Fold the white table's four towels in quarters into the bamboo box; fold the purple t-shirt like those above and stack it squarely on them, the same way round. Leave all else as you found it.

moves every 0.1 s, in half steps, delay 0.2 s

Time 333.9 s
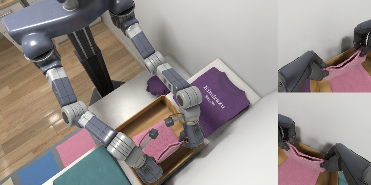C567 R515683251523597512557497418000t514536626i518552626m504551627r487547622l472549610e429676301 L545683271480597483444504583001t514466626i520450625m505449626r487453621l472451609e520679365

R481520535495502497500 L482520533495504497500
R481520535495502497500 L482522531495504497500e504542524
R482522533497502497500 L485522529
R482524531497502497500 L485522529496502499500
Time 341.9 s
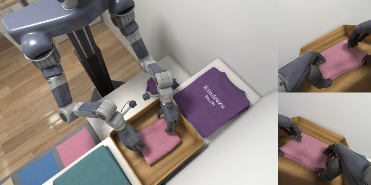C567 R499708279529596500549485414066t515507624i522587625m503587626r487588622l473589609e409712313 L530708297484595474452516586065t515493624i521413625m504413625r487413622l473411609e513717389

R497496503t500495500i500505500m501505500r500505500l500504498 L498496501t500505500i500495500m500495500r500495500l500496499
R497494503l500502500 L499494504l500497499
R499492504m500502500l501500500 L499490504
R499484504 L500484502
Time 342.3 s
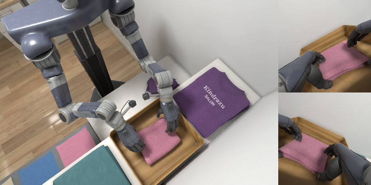C567 R498707279529596500549485414076t515501625i521592625m504593626r487593622l472594607e409711313 L529708297484595474452516586076t515498624i521408626m504408625r487407622l472406608e513716389

R497472503l500501500 L498472501
R497460503i500499500r500498500l499500500 L497460503500502498500t500498500r500501500l500501500
R497450503499496504500t500506501i500496501m500498500 L497450505503502495500t500499500i500501500m500501500
R497444503496490509500t500503500i500496500m500497500r500497500 L495444505506504491500t500497500i500504500m500504500r500503500l500503501
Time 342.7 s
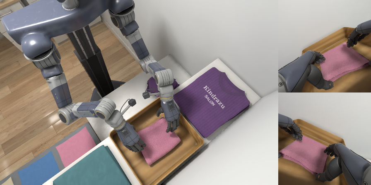C567 R498703279529596500549485414078t515501624i521593625m504593626r487594622l473594607e410710312 L529703297485595474452516586077t515499624i521407625m504407625r487407622l472405607e514715387

R496444501492484515500t500503500i500498500m500499500r500497500l500498501 L495444505511504488500t500494500i500503500m500502500
R492444498492482517500t500509500i500496500m500498500r500496500l500496502 L496444507512504486500t500496500i500502500m500503500l500504502
R488444497494482517500t500500499i500501500m500500499 L498444510512506486500t500496500i500502500r500504500
R484446498494482517500t500504500i500496500m500497500r500496500l500496501e507444471 L497446512512506484500t501490500i500506500m500504500r500505500l500504501
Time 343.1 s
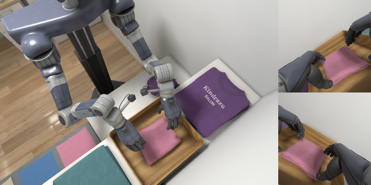C567 R497691279522598498558486420071t515505625i521589626m504591626r487590622l472593608e414701306 L529691298491598481456514589070t515495624i521410625m504409625r487409622l472408608e518707381

R484452498494482515500t500500499i500498500m500497500 L497452512512504486500t500499500i499500500m500501500
R484460496495486513500t500502500i500496500m500495500r500497500l500498500 L497460512509504490500t500493500i500503500m500503500r500503500l500502500
R488472497496490509500t500502500i500499500m500499500 L500472510506504491500t500502500m500503500
R492484498497494505500t500510500i500495500m500497500 L500484508503502495500
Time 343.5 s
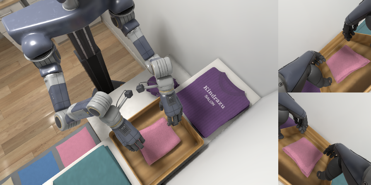C567 R494679278509600495570490430063t515509624i521585626m504587625r487586622l472587609e417687299 L529679300501599490461510591061t515489624i521413626m504412625r487414622l472413609e522694374

R496492501t499500500i500499500 L499492504502500499500
Rt500498500 Lt500502500
Rt500495500i500502500
hold
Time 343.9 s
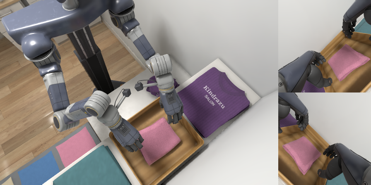C567 R493677277506600494573491432058t515512624i521583626m504585625r487585622l472587609e417685299 L529677301504600492462508592060t515490624i521415625m504415625r487415622l472413609e523692373

R497498503m500499500 L499498506i500501500m500501500
R490498508 L495498511
R480500514500498500500t500501500r500498500l500498500 L489500518t500499500r500501500l500501500e506504508
R463500524t500506500i500497500m500499500 L478500532498502500500i500501500m500501500
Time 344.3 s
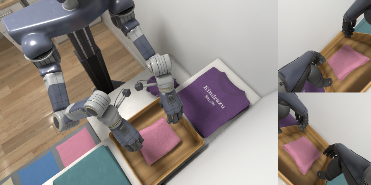C567 R492677277506600494572491432060t515510624i521584626m504584625r487585622l472587609e417685299 L529677301504600492462508592060t515491624i521416625m504416625r487415622l472413609e523692373

R446500534499498498500t500503500m500497500r500497500l500498500 L470498546i500501500r500502500l500502500
R433498539499496498500t500504500i500498500m500498500l500498500e457520498 L463498557498502500500t500494500i500503500m500502500l500501500
R424498541498496500500t501509499i500495499m500496499r500496500l500496500e436508491 L458498562498504500500t500498500i500502500l500501500
R421502536498494500500t500501500i500499500m500499500l500497500e420500489 L457498559498504500500t500493500i500503500m500502500e513512522
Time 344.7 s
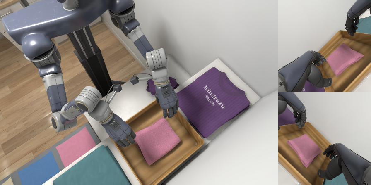C567 R481677284508599493574490433054t515513624i521582626m504582625r487582622l472584609e409690298 L523678310504599491463510592057t515489624i521417625m504417625r487417622l472415609e523696376

R420506532499494498500t500507500i500495500m500497500r500497500l500497500e409500494 L458502555496504499500t500501500i500500499m500501500e544494538
R419512528499492498500t499498500i500498500m500497500e395500501 L452510554496504499500i500499500e553488544
R418516525499492498500t500505500i500497500m500499500r500497500l500497500e382500512 L444516552496506499500i500499500e542490539
R414522522499492498500t500499500i500498500m500497500l500498500e378508528 L440522545496506499500t500502500e524498527
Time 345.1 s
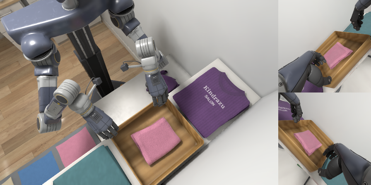C567 R466678289510599492576487436045t515519624i521578625m504579625r487579622l472580609e395690297 L514678321505599488465513593052t515486624i521419625m504418625r487417622l472416609e527697380

R413526518499492498500t500505500i500497500m500499500r500497500l500497500e396530545 L438526536496506499500e510504517
R415528512497492495500t500499500i500498500m500497500e421554561 L442530525496506499500e510502517
R418528507497490495500t500504500i500498500m500499500r500498500 L450532512496506499500e516496518
R421530503496488493500t501510498i500494499m500497499 L456538504496506499500e521494522
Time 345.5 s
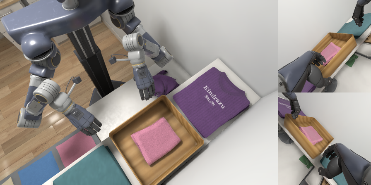C567 R447684293513599490579484441040t515521624i521575625m504577625r487576622l472577609e370693303 L501683329506599484470517594055t515488624i521418625m504418625r487417622l472416609e533697387

R422530499494486490500t500501500i500499500m500499500r500498500l500499500 L461544499494506501500e509508523
R418530496492486490500t500497500m500497500 L460554494492506500500e493530521
R419530495492486490500i500501501l500498500 L459560490492506498500
R426530492492488490500 L462558487494506499500
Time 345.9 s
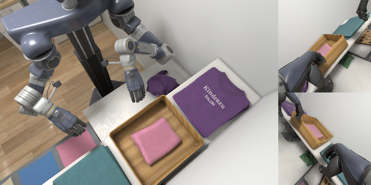C567 R429691293521597488583476450033t516526624i521572625m504574625r487573622l472576609e358710322 L491693329506598480474521594055t515488624i521418625m504418625r487417622l472416609e536697391

R437526489494490490500i500499500 L466554488494504499500
R457518491497492495500 L478540490496502499500
R474512496499494498500 L487524495498502500500
L496510499
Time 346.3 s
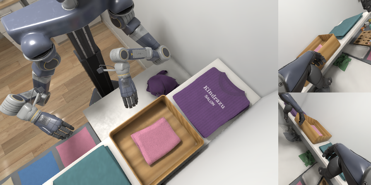C567 R413697290531594486585466459036t515521624i521572626m504572625r487573622l472574609e358723342 L483706325507597475478526594055t515488624i521418625m504418625r487417622l472416609e531706396

L500502502
R501498504
hold
hold
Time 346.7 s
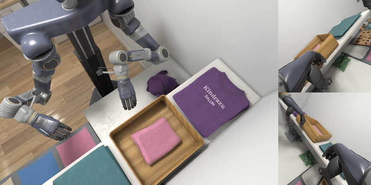C567 R412698289532594486585465460036t515521624i521572625m504572625r487573622l472574609e359723343 L482708325507597475478526594055t515488624i521418625m504418625r487417622l472416609e531707396

R500502502 L501504504
R500510502e498510501 L501510504e505510505
R501518504e496520499 L501518502e504518501
R501526504e499528498 L500526502e502528500
R500532502e500534498 L500534502e501534502
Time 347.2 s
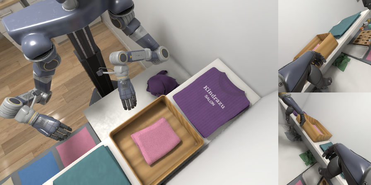C567 R412700289531594486585466460036t515521624i521572625m504572625r487573622l472574609e359724343 L482710325506597475478526594055t515488624i521418625m504418625r487417622l472416609e531708397

R500540502e503540503 L499540504e501540504
R500546502e506546508 L499546504e500546510
R501542504e503542503 L500542502e501542506
R501538504e502540500 L501538502e501540502
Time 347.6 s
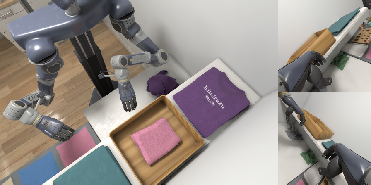C567 R412708289531594486585466460036t515521624i521572625m504572625r487573622l472574609e359732344 L482718325506597475478526594055t515488624i521418625m504418625r487417622l472416609e531716397

R499536504e500538500 L501536502e501540502
R500534502e499536498 L501534502e501538502
R501532502e497536495 L501532504e502536500
R501536502e499538498 L499536504e502538500
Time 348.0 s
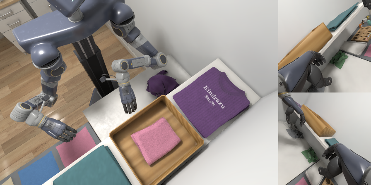C567 R412718289531594486585466460036t515521624i521572625m504572625r487573622l472574609e360743344 L482728325506597475478526594055t515488624i521418625m504418625r487417622l472416609e530727398

R499536504e498538500 L500538502e502538500
R499538504e500540500 L500540502e501538502
R500538502e500540500 L500538502e501538502
R501536502e500538498 L501536502e501538502
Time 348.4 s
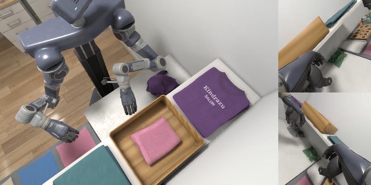C567 R412727289531594486585466460036t515521624i521572625m504572625r487573622l472574609e360751344 L482737325506597475478526594055t515488624i521418625m504418625r487417622l472416609e531735398

R501534504e499538498 L501534504e501538502
R499536504e499538498 L499536504e502538500
R500536502e499538498 L500536502e500538500
R500536502e499538498 L500536502e500538500
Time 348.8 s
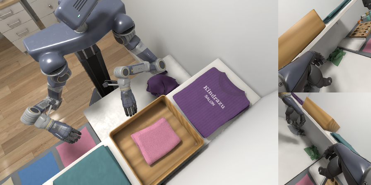C567 R412735289531594486585466460036t515521624i521572625m504572625r487573622l472574609e360760344 L482745325506597475478526594055t515488624i521418625m504418625r487417622l472416609e531744398

R500538502e500540500 L500538502e501540502
R501538502e500540500 L500538502e501540502
R501536504e499538498 L501536504e501540502
R499538504e500540500 L501538504e501540502
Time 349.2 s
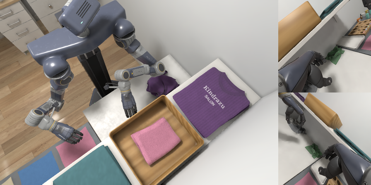C567 R412744289531594486585466460036t515521624i521572625m504572625r487573622l472574609e360768344 L482754325506597475478526594055t515488624i521418625m504418625r487417622l472416609e531752398

R500536502e499538498 L500536502e502538500
R500536502e499538498 L500536502e502538500
R501536502e500538498 L500538502e501540502
R501536502e500538500 L500538502e501540502
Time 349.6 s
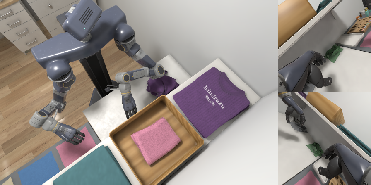C567 R412752289531594486585466460036t515521624i521572625m504572625r487573622l472574609e360777344 L482762325506597475478526594055t515488624i521418625m504418625r487417622l472416609e531761397

R499536504e500538500 L501536502e501538502
R499536504e500538500 L501536502e501538502
R501536502e499538498 L500536502e502538500
R501536502e499538498 L500536502e502538500
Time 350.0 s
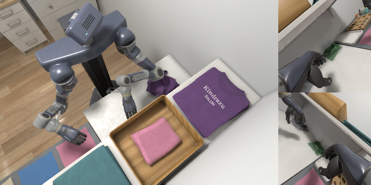C567 R412761289531594486585466460036t515521624i521572625m504572625r487573622l472574609e360785344 L482771325506597475478526594055t515488624i521418625m504418625r487417622l472416609e531769398

R500536502e499538498 L500536502e502538500
R500534502e497536497 L499534504e502538500
R500528502e494534492 L499528504e501534496
R500522502e492528490 L500522502e502528492
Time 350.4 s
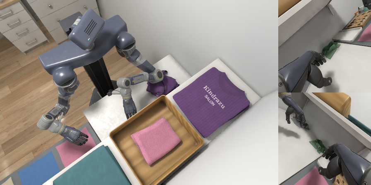C567 R412769289531594486585466460036t515521624i521572625m504572625r487573622l472574609e359794344 L482779325506597475478526594055t515488624i521418625m504418625r487417622l472416609e531778397

R500514502e495518495 L500514502e503518497
Re500508500 L500506502e502508500
R501500504 Le501502502
hold
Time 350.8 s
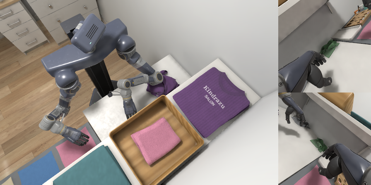C567 R412772289531594486585466460036t515521624i521572625m504572625r487573622l472574609e358798343 L482782325506597475478526594055t515488624i521418625m504418625r487417622l472416609e531782396

hold
hold
R500500502 L498502493
L497502481498502501500
L493504461
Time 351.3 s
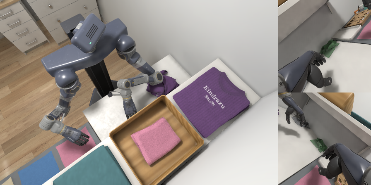C567 R412773289531594486585466460036t515521624i521572625m504572625r487573622l472574609e359798343 L482783325506597475478526594055t515488624i521418625m504418625r487417622l472416609e531782396

L491510444498502500500
L489512429498504500500
L488512421
L489512417496502499500e487482462
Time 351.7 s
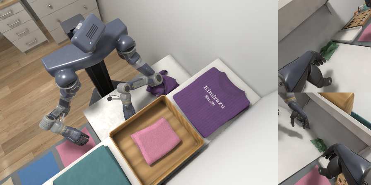C567 R412773289531594486585466460036t515521624i521572625m504572625r487573622l472574609e359798343 L481784316506596474480527594055t515488624i521418625m504418625r487417622l472416609e529781393

L489512417494504501500e488480464
L493514418496504501500
L496514417
L498512415498502500500
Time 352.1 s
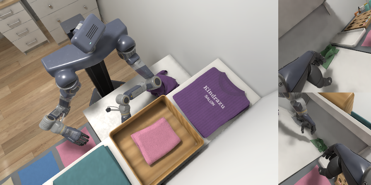C567 R412773289531594486585466460036t515521624i521572625m504572625r487573622l472574609e358798343 L478787295505596472482528594055t515488624i521418625m504418625r487417622l472416609e525776382

L500514416500502500500
L502514416
L504514418500500500500e469468457
L504512425501500502500
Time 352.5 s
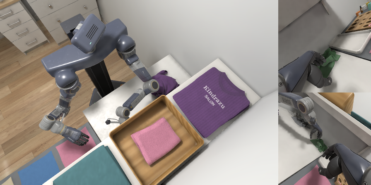C567 R412773289531594486585466460036t515521624i521572625m504572625r487573622l472574609e358798343 L478790278505596473484528595055t515488624i521418625m504418625r487417622l472416609e521773375

L506508435
L505506456500500500500
L504504476
L502500490
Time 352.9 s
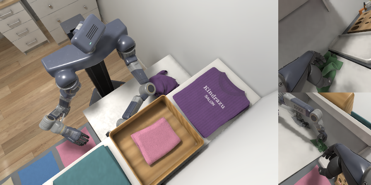C567 R412773289531594486585466460036t515521624i521572625m504572625r487573622l472574609e358798343 L479793261504597474483526595055t515488624i521418625m504418625r487417622l472416609e513766366

hold
hold
hold
hold
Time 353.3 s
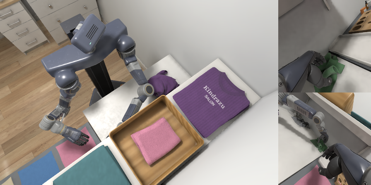C567 R412773289531594486585466460036t515521624i521572625m504572625r487573622l472574609e358798343 L480794257504597474484526595055t515488624i521418625m504418625r487417622l472416609e511765364

hold
L500504502
L500510500
L503518497502500500500
L503526495
L501534494502500500500
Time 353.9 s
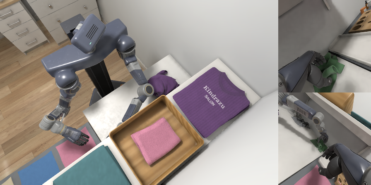C567 R412773289531594486585466460036t515521624i521572625m504572625r487573622l472574609e358798343 L480796257504597474484526595055t515488624i521418625m504418625r487417622l472416609e511765364

L502536492502500500500
L504534493502500500500
L503530495502500500500
L501520496
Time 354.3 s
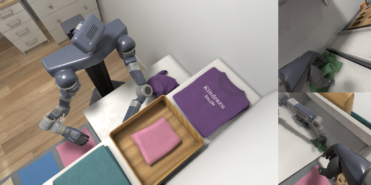C567 R412773289531594486585466460036t515521624i521572625m504572625r487573622l472574609e358798343 L480804255504597477483524596055t515488624i521418625m504418625r487417622l472416609e508767364

L502510500
L500504502
L501500502
hold
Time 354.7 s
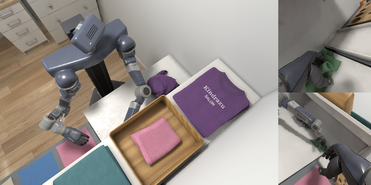C567 R412773289531594486585466460036t515521624i521572625m504572625r487573622l472574609e358798343 L481808254503597477483523596055t515488624i521418625m504418625r487417622l472416609e506768363

Lt500496500i500504500m500504500r500504500l500503500
Lt500495500i500505500m500505500r500505500l500504500
Lt500495500i500505500m500505500r500505500l500504500
Lt500499500i500501500m500501500r500506500l500505500
Lt500494500i500503500m500502500r500506500l500506500
